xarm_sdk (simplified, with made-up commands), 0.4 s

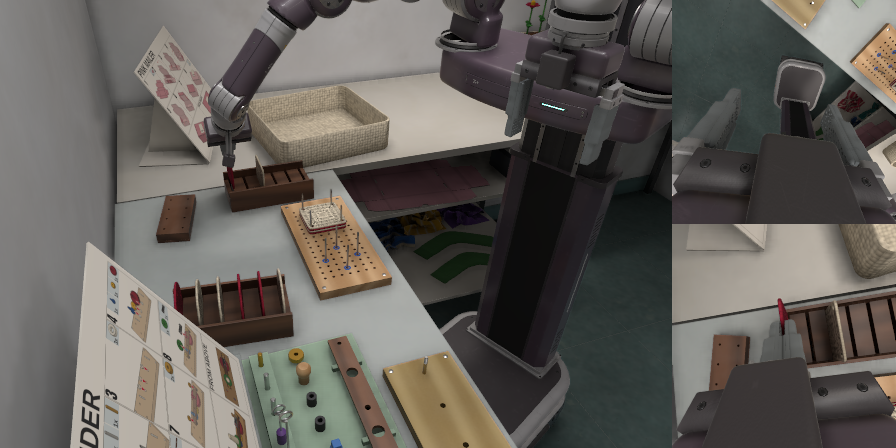R 472 -526 146, -26 -58 -77, -91 41 0, 4. L 429 196 419, 0 0 -100, 0 -100 0, 94. Base. Camera 1049 457 718, -56 -59 -58, -73 68 1
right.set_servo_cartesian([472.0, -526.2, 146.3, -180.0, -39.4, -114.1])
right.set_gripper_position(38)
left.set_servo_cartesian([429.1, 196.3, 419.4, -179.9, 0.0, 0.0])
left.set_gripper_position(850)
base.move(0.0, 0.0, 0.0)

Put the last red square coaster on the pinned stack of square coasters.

right.set_servo_cartesian([463.1, -509.8, 190.3, -171.9, -39.1, -119.8])
right.set_gripper_position(1)
left.set_servo_cartesian([428.9, 196.5, 419.5, -179.9, 0.0, 0.0])
base.move(-0.1, 0.0, 0.0)
